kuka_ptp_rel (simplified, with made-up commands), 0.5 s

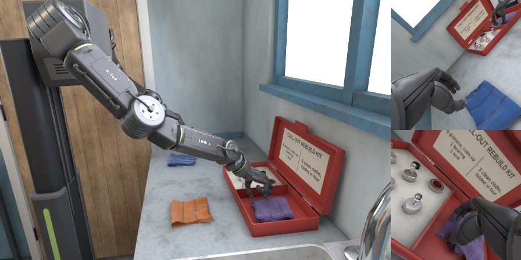R joints 36 13 -51 41 7 -28 45, 613 -164 40, 7 0 -100, 100 0 7, 32, tips 13 17 104, 20 61 105, 5 61 105, -8 34 56, -18 33 50. L joints -23 65 -26 121 -6 -34 65, 354 288 151, 14 -3 -99, -98 17 -14, 23, tips 13 -22 104, 17 -57 105, 3 -57 105, -11 -57 102, -23 -58 92. Torso joints 936. Base. Camera 348 -926 514, 8 96 -28, 99 -9 -5

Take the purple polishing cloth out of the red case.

R: PTP_REL {A1 1.26, A2 -2.19, A3 -0.34, A4 -5.79, A5 1.44, A6 2.70, A7 -1.49}
R: GRIP(31.9)
R: SET_ring({ring_x 0.0, ring_y 0.0, ring_z -1.3})
